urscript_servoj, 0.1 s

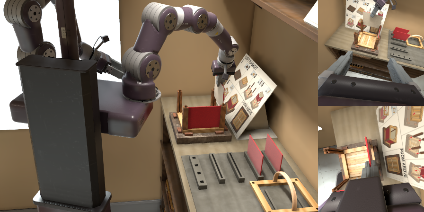R joints 33 30 57 43 32 39 -76, 544 -413 1077, 39 14 -91, 34 -94 0, 4. L joints -14 -11 61 119 124 51 10, 335 -28 1169, 37 -75 -54, -90 -44 -1, 94. Torso joints 896. Base. Camera -1060 -523 1762, 87 21 -45, 24 -97 0
servoj([0.5725, 0.5311, 0.9968, 0.7423, 0.5580, 0.6757, -1.3249]) # right
rq_move(244) # right
servoj([-0.2460, -0.1980, 1.0732, 2.0810, 2.1693, 0.8882, 0.1695]) # left
rq_move(0) # left
set_torso([0.896])
set_base([0.000, 0.000, 0.0000])

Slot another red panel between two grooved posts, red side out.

servoj([0.5732, 0.5935, 1.0099, 0.7096, 0.5898, 0.6368, -1.3651]) # right
rq_move(255) # right
